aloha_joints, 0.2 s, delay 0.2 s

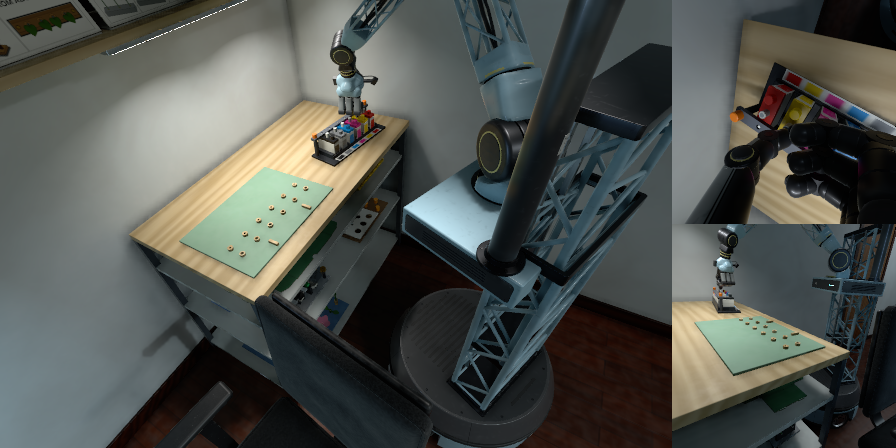R joints 28 42 31 100 -59 44 -85, 795 -140 948, 20 -30 -93, -53 77 -36, 0, tips 0 0 176, 30 14 133, 0 15 132, -30 14 133. Torso joints 515. Base. Camera -237 684 1606, 60 -38 -70, -61 -79 -9
[0.481, 0.736, 0.547, 1.749, -1.029, 0.765, -1.490, 0.00, 0.000, 0.000, 0.176, 0.030, 0.014, 0.133, 0.000, 0.015, 0.132, -0.030, 0.014, 0.133, 0.515, 0.000, 0.000, 0.000]

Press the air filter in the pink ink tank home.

[0.436, 0.730, 0.560, 1.777, -1.044, 0.779, -1.416, 0.00, 0.000, 0.000, 0.176, 0.030, 0.014, 0.133, 0.000, 0.014, 0.132, -0.030, 0.015, 0.133, 0.516, 0.000, 0.000, 0.000]
